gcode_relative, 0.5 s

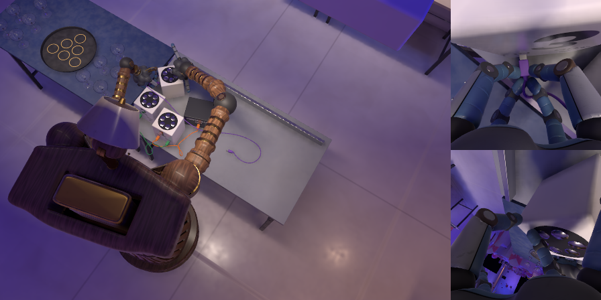R 889 104 965, 45 36 -82, -65 76 -3, 21, tips 0 -22 178, 146 0 158, -3 19 177, -146 0 158. L 803 263 827, 22 -39 -90, -37 -88 29, 13, tips 0 19 177, 19 -5 177, -2 -13 174, -13 0 173. Base. Camera -252 -462 2877, 35 6 -93, 31 -95 5

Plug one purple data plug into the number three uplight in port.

T1 G91 G1 X0.0 Y0.6 Z-0.6 A0.0 B0.0 C0.0 S32.6
T1 M100 (middle) 3.5 3.5 1.5
T2 G91 G1 X7.9 Y-9.5 Z-0.7 A-1.0 B-0.6 C0.1 S0.6
